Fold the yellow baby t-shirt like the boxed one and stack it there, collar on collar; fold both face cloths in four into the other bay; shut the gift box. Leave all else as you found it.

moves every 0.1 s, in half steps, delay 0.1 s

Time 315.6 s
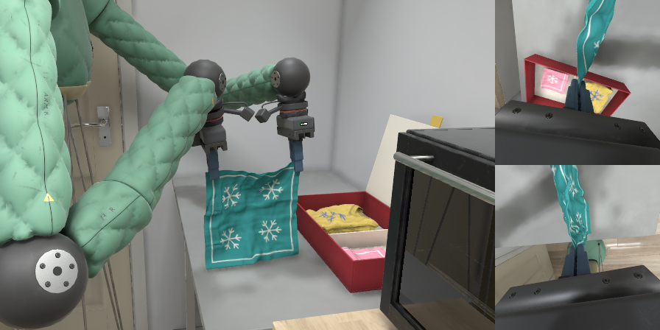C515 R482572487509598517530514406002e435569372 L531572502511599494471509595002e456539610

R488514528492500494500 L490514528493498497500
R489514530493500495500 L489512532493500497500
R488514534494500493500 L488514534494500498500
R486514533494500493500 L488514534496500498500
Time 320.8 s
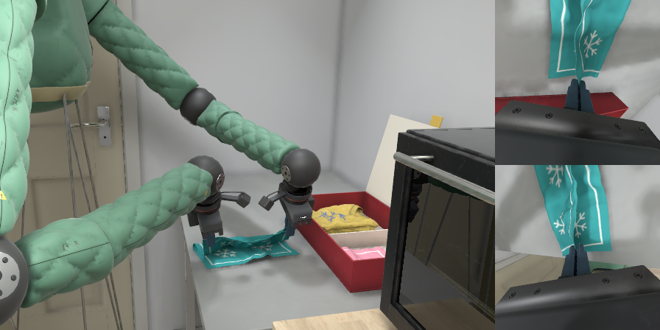C515 R480616494502589545528543414002e423562356 L528616510495590543472457586002e462546589

R502514484503496503500 L499512487504498502500
R502514484505496504500 L499514487506498502500
R501514483504498506500 L501514487505498504500
R501514483502498505500 L501512487503498503500
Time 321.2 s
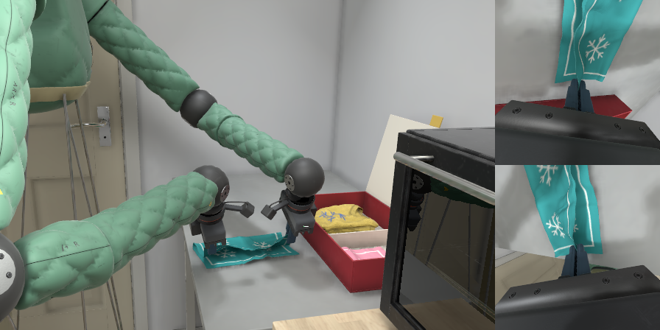C515 R480620490498588547529546416002e424559352 L529620506492589546472454584002e463547583

R501512487503496503500 L500510489502498501500
R500510489 L499510491502498501500
R499508491501498503500 L499506493502498501500
R498504495 L499502497
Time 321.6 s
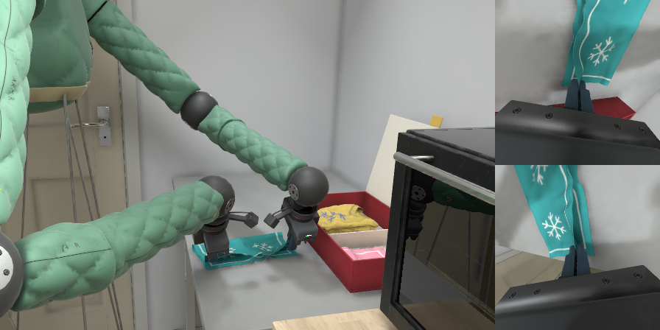C515 R481623487495587549529548417002e425557350 L529623504490588547471452583002e463547579

L498500499
R498498499
hold
R497498501
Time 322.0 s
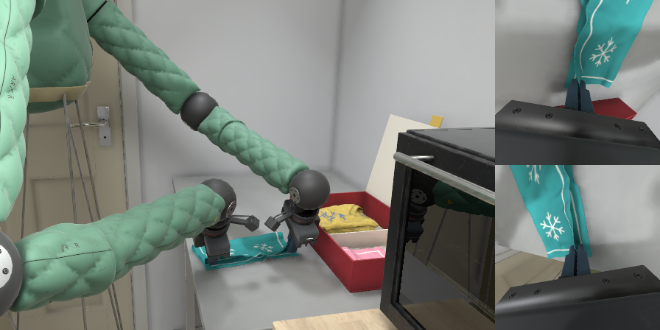C515 R481623486494587549529548417002e425557350 L529623504490588547471452583002e463547578

R497498501500500500514 L497496501500500500514
hold
R497496501
hold
hold
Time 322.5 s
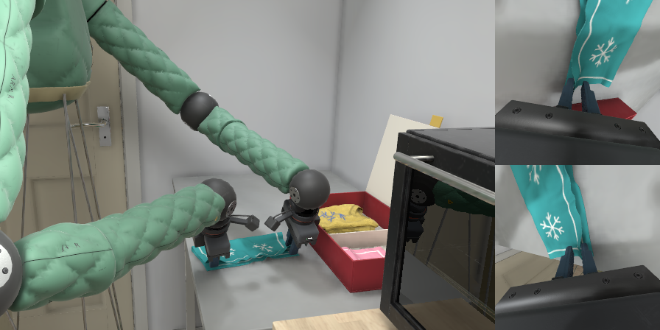C515 R481623486494587549529548417016e425557350 L529623503490588547471452583016e463547578

L500496500
R497496501 L500494500
R498494499 L498494499
L496494498
R499494497 L499494497
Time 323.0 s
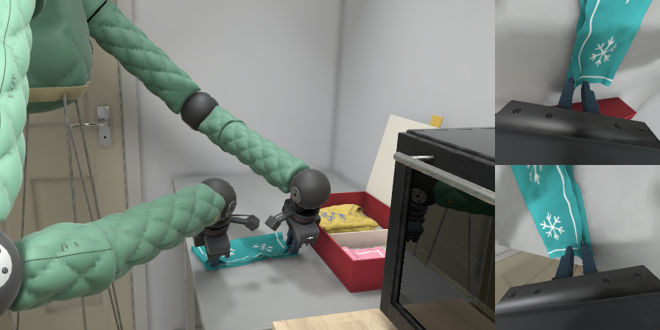C515 R481623486494587549529548417016e425557350 L530623503490588547471452583016e464547578

R500494496 L500494494
R500494489 L502494490
R502494486 L502494486
R502494484498500499500 L502492484
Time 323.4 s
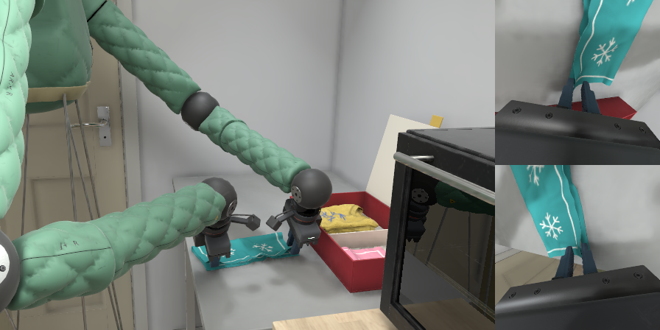C515 R482622484494587549529548417016e425555348 L530622501490588547471452583016e465547576

R504494484 L502492484498500499500
R504492486498500499500 L503492488
R503490488498500499500 L502490490498500499500
R501484492494500498500 L501484492494500498500
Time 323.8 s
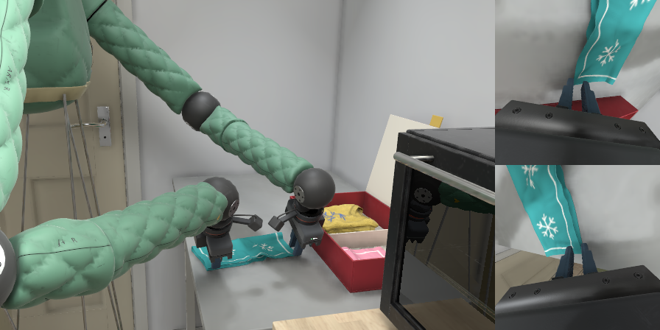C515 R483621480494588548529547417016e426553346 L531621498490588546471453583016e465547574

R503478493489500495500 L500478494488500497500
R502472494483500493500 L500472496484500496500
R500470496482500492500 L497468497481498494500
R499472497483500493500 L497470497482498497500
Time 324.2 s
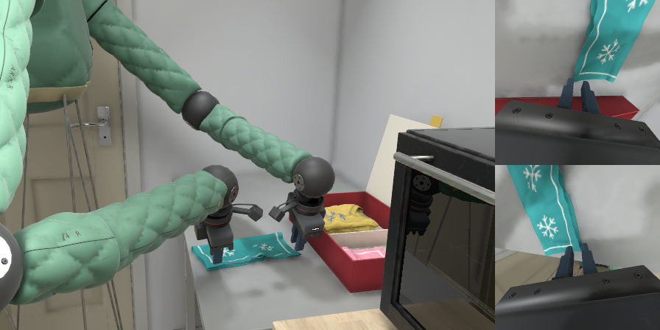C515 R484616479498592538531537412016e428553346 L532616496493593537469463588016e464547579

R501476498486500496500 L499476497486500496500
R500484500492500499500 L501486498493500497500
L498494499
hold
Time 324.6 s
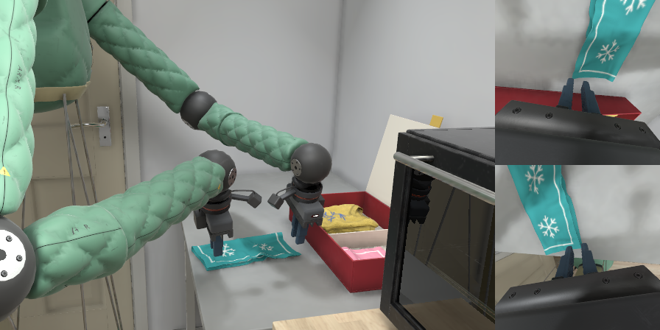C515 R484613479500595532532531410016e430554347 L532613496494595530469469590016e463547582

hold
hold
R497498501
R497498503
R495500502
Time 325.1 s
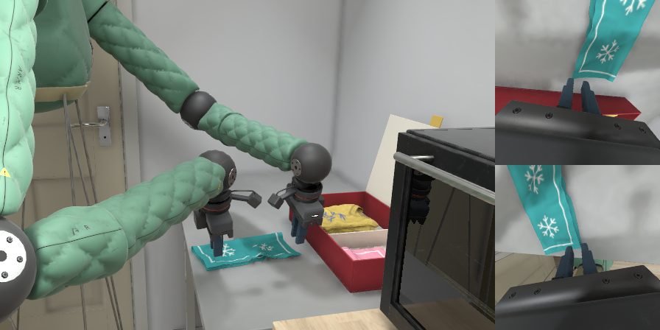C515 R484613479500595532532531410016e430554348 L532613496494595530468469590016e463547582

hold
hold
hold
R499496502499494497528 L494496508498494499528
R499496502500490496500 L489496515496488500500
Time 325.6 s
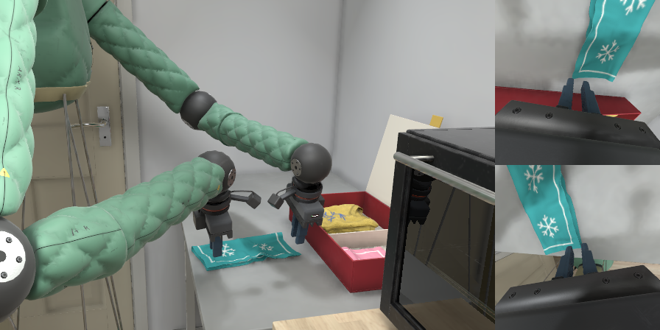C515 R484613479500595532533531411016e430554348 L532613496494595530467470589016e462547582

R501494503500486494500 L485496524494484500500
R503494503499482493500 L484496528494480498500
R506496502499478493500 L481496529494476498500
R504496502499476493500 L481494531493474497500
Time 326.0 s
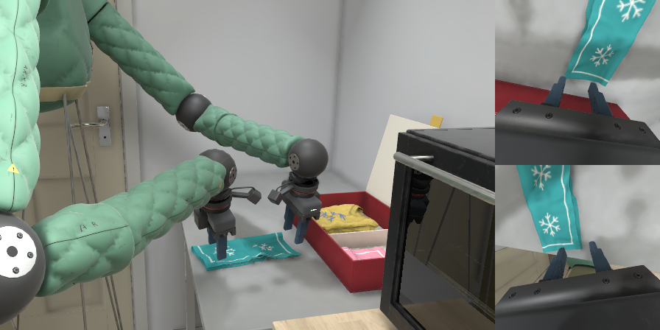C515 R485613479500595532546528416044e434552347 L529612502490596525454474585044e457550588

R506494502499474491500 L479494535491472496500
R505494504499472491500 L478496536491468496500
R506496507499472491500 L476496536493468497500
R507496505500470489500 L475496535491466496500
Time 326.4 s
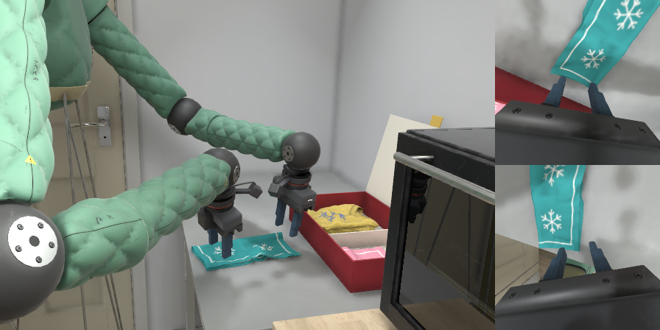C515 R487612480500595531563524427044e440550346 L525612509489598516435480574044e448555595

R507496505500470489500 L473496532491466496500
R508494506498470488500 L474496530490466498500
R506496507498470490500 L474496526490468498500e453526513
R508496506499472491500 L475496524491468496500
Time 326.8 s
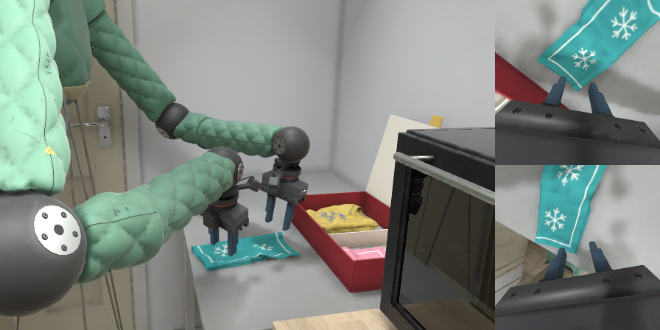C515 R489612481500595531580518443044e446547346 L520611515488599506419487556044e437560601

R508498506499472491500 L475496518491468496500
R508496506499474491500 L477496514493470497500
R508498508499474493500 L475500507493472497500
R509500510498474495500 L477500503493474497500
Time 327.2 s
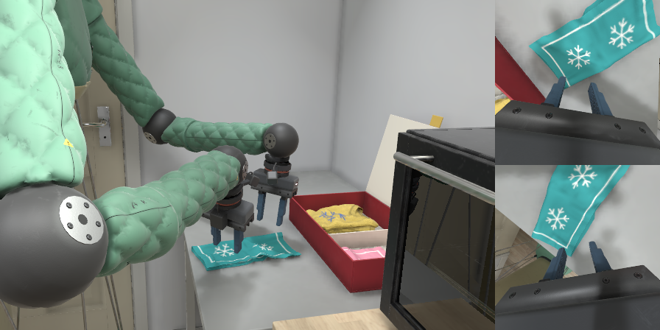C515 R491612482500595530591513460044e451546347 L515611518490599497408492537044e427565604

R511502511498472495500 L475502503493474497500
R514502514500472496500 L476502501493472497500
R513502516498470495500 L473506497493470497500
R514504519498468495500 L473504497493472497500
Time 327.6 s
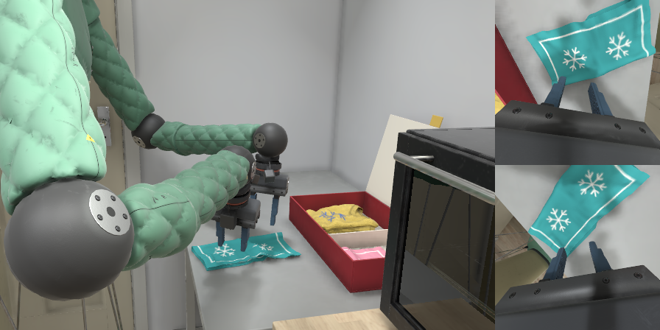C515 R494613485497596529598509480044e457545350 L510612518494599490402495518044e417569604

R516504520498470495500 L473506497493472497500
R516506520498470495500 L473508497493470497500
R516508520498470495500 L474508495493472497500
R515506521500472496500 L474508494493472497500
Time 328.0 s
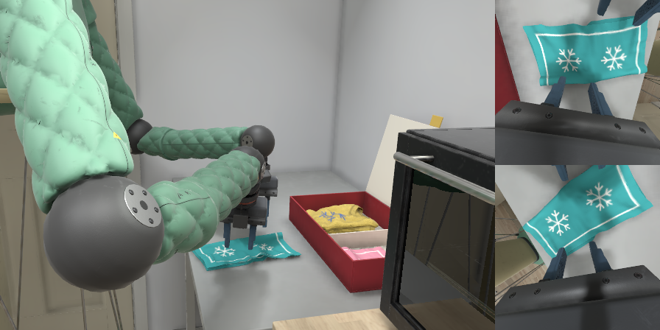C515 R497615489494596526600505502044e464546355 L505614517499599484400498497044e407573603

R516506520500474496500 L474508494494474498500
R514506519498474495500 L476508494494476498500
R514506519498476495500 L479508493494478498500
R510506517500478496500 L481508494494480498500
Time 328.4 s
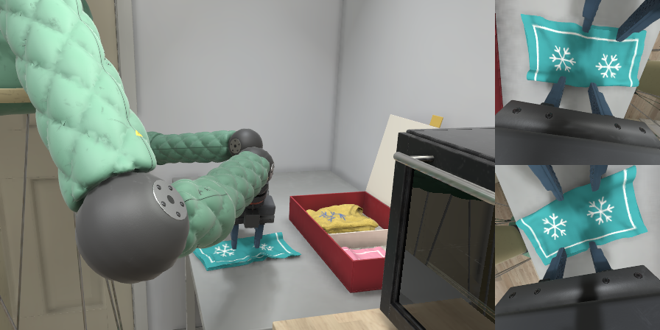C515 R501617493492597524598502521044e469546360 L500616515503598480402499478044e397577601

R511506515500482496500 L483506495494482498500
R508504512499486497500 L484504496496484498500
R506502511499488497500 L487502495496488498500
R505500509499490497500 L491500496499492497500e486508486
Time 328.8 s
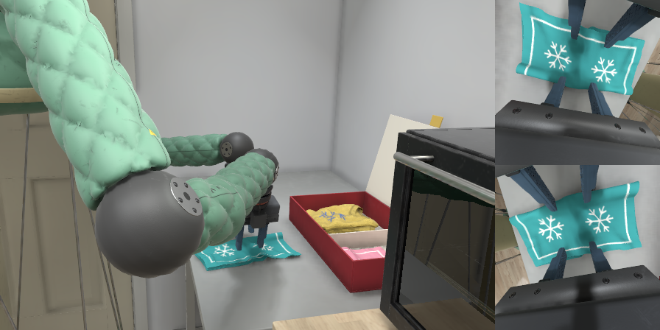C515 R504618495492597523594500534044e473547363 L497618514507597477406499466044e391579599

hold
hold
R497498501
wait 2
Re484518508 L497498501
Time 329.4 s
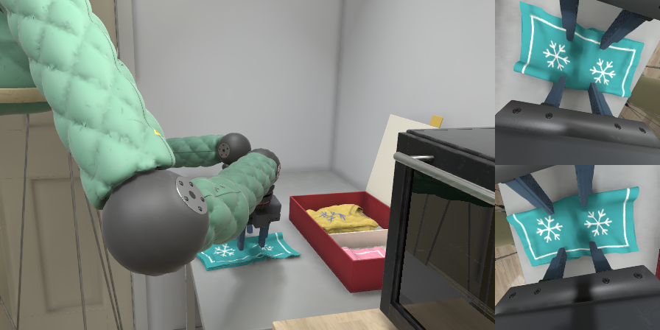C515 R504618496492597523594500535044e473547364 L497618514508597478406500466044e390580598

Re462536514
Re449546518
Re448546521
Re446546525
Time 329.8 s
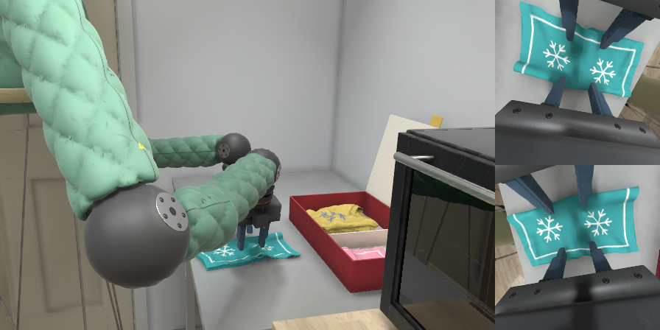C515 R504618496492597523594500535044e463555366 L497618514508597478406500466044e390580598

Re445546527
Re446544530
Re442546534
Re443544537
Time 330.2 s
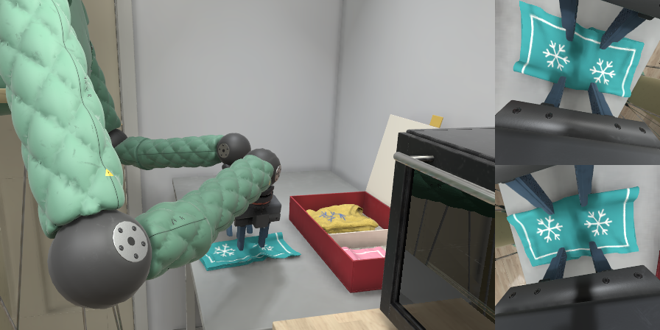C515 R504618496492597523594500535044e450564371 L497618514508597478406500466044e390580598

Re462530528
hold
hold
hold
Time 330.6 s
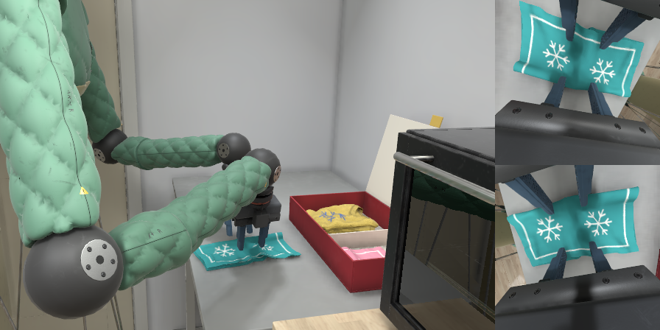C515 R504618496492597523594500535044e445568374 L497618514508597478406500466044e390580598

R497502501 L497502501
R497506503 L497506501498500499500
R497510503 L497510501
R497512503 L499512502
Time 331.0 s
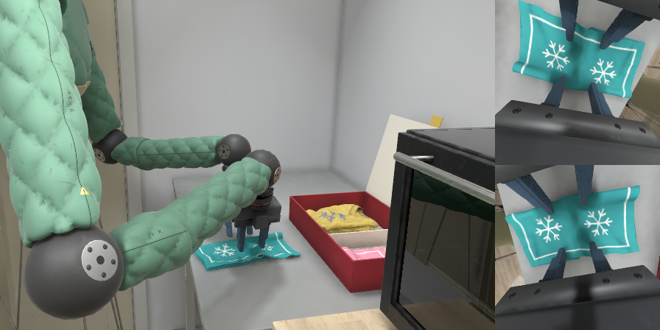C515 R504620496492597523594500535044e445568375 L497620514508597477406500466044e389580598

R497514503 L500514500
R497516503 L500516500500498500500
R497516501 L497516501
R497514501 L497514501
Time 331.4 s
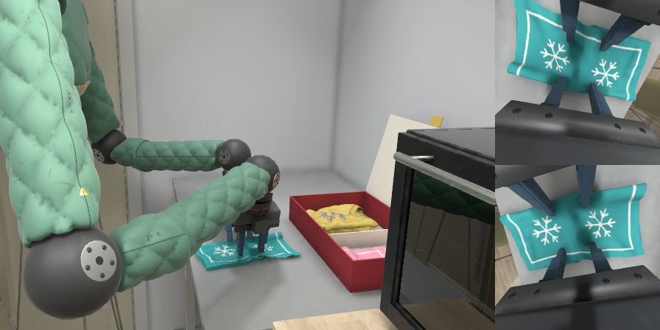C515 R503623496492597523594500535044e444569375 L497623514508597477406500465044e389580597

R499508502 L497508501
R499506502 L498506499
hold
hold
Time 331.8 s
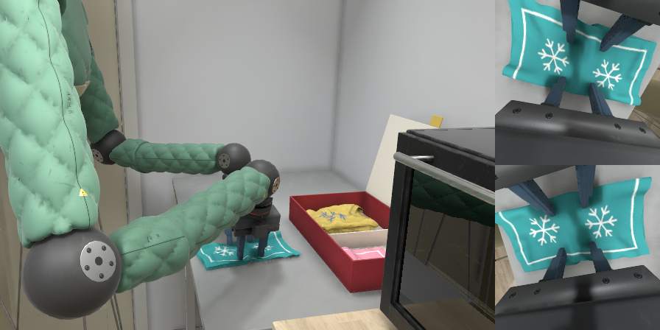C515 R504625496492597523594500535044e444569376 L497625514508597477406500465044e389580597

L499504502
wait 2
R497504501500500500497 L497504501500500500497
R497504501500500500496
R497506501500500500508
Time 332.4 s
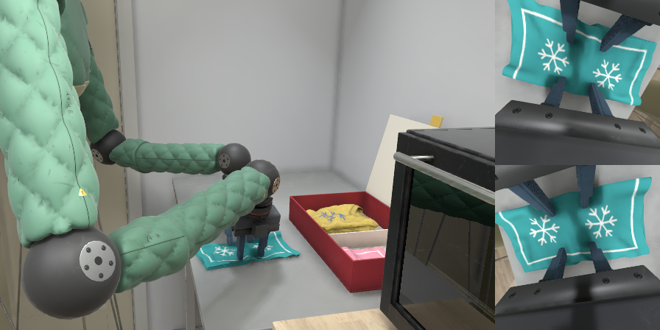C515 R504625496492597523594500535044e444569376 L497625514508597477406500465044e389580597

L497504501500500500508
R497504501500500500497 L497504501500500500497
hold
hold
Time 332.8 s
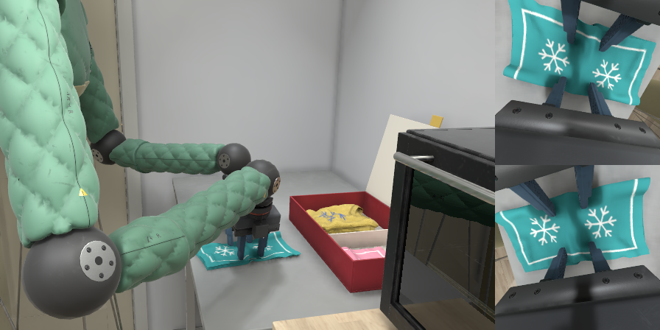C515 R504625496492597523594500535037e444569376 L497625514508597477406500465038e389580597

R497506501500500500497 L497504501500500500497
hold
R496504500500500500497 L497504501500500500497
hold
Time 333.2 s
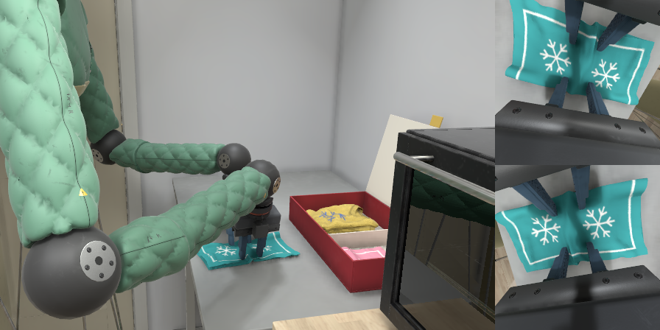C515 R504625496492597523594500535032e444569376 L497625514508597477406500465033e389580597

R497506501500500500497 L497504501498500499497
hold
R496504500498500499497 L497504501500500500497
hold
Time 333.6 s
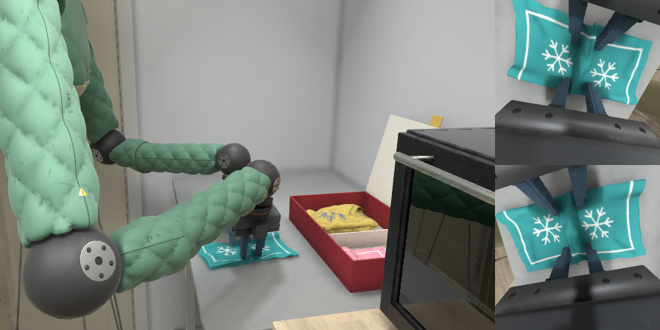C515 R504625496492597523594500535026e444569376 L497625514509597477406500465028e389580597

R497506501500500500497 L497504501500500500497
hold
R496504500500500500497 L497504501500500500497
hold
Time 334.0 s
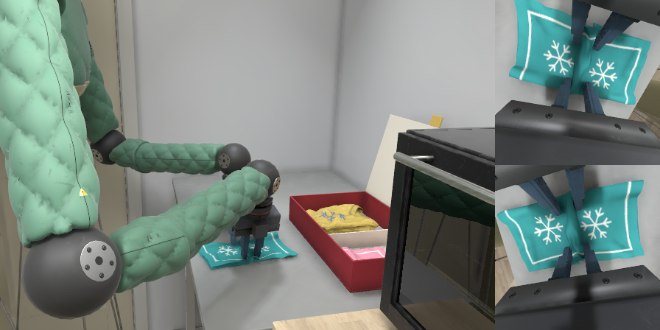C515 R504625496492597523594500535021e444569376 L497625514509597477406500465022e389580597

R497506501500500500497 L497504501500500500497
hold
R497504501500500500497 L497504501500500500497
hold
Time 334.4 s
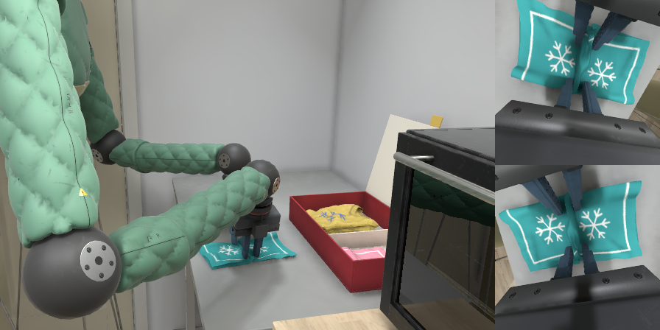C515 R504625496492597523594500535016e444569376 L497625514509597477406500465017e389580597

R497506501500500500497 L497504501500500500497
hold
R497504501500502500497 L497504501500500500497
hold
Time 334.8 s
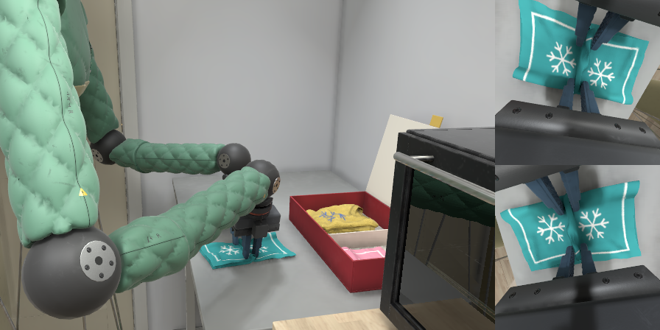C515 R504625496492597523594500535012e444569376 L497625514509597477406500465012e389580597

R497506501498500499497 L497504501500500500497
hold
R497504501500500500500
hold
R498506499500500500497
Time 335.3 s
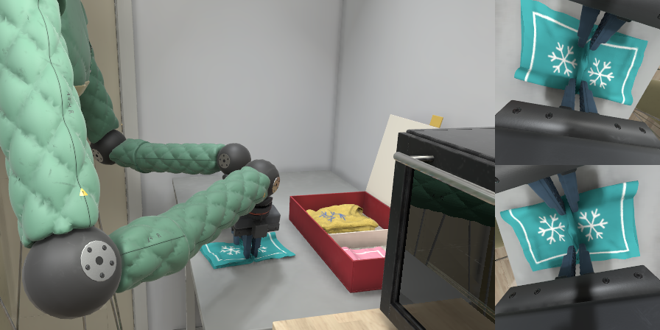C515 R504625497492597523594500534008e444569376 L497625514509597477406500465010e389580597

hold
hold
hold
hold
R498504499500500500496
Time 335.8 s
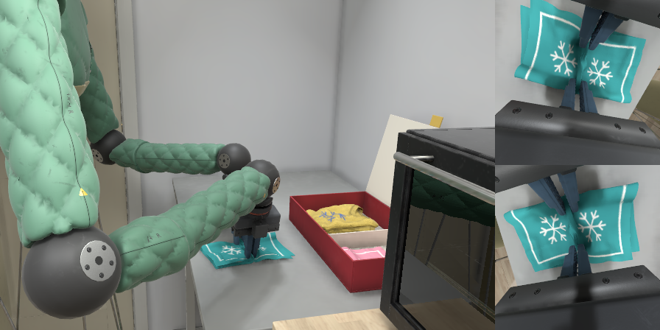C515 R504625497492597523594500535004e444569376 L497625514509597477406500465010e389580597

hold
hold
R498506499498500499508
hold
R498504499498500499508
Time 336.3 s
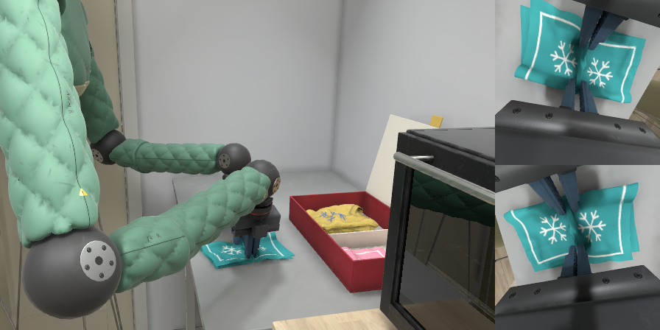C515 R504625497492597523594500535004e444569376 L497625514509597477406500465010e389580597

hold
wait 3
R498506499500500500504 L495504502500500500497
hold
L497504501
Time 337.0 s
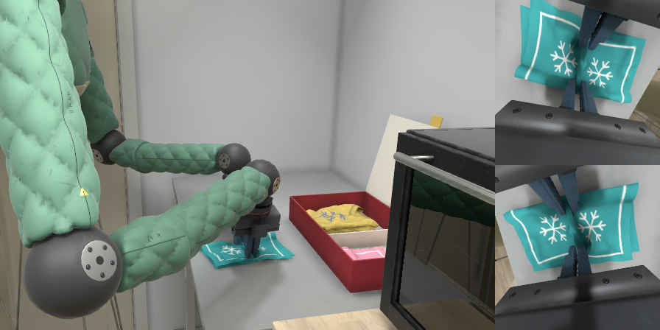C515 R504625497491597523594500535004e444569376 L497625514509597477406500465008e388580597

hold
L496504500501500503497
hold
hold
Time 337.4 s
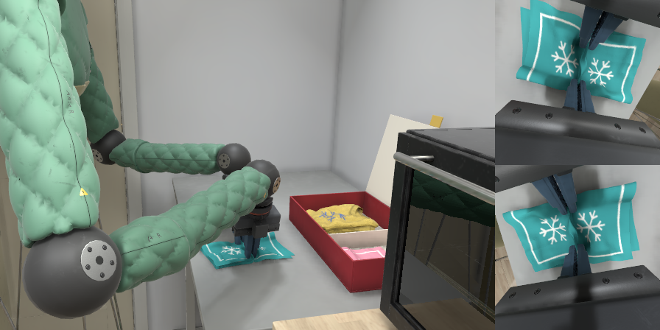C515 R504625497491597523594500535004e444569376 L497625513508597477406500465004e389580597

L497504503500500500500
L497504503500500500497
hold
hold
R498502499498502499492 L497500503
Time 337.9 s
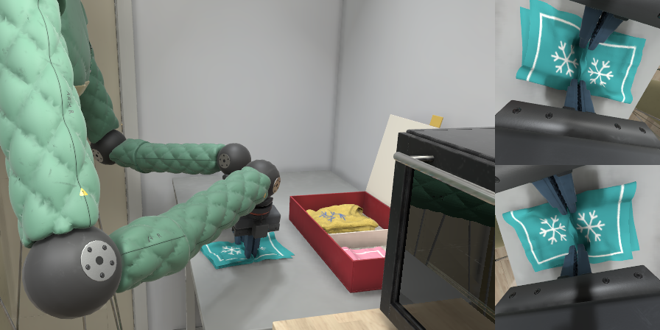C515 R504625497491597523594500535004e444569376 L497625514509597477406500465003e389580597

R498496499 L497496503
R498490499 L497488503
R498482499501500498500 L497480501
R498474499 L497474501501502498500
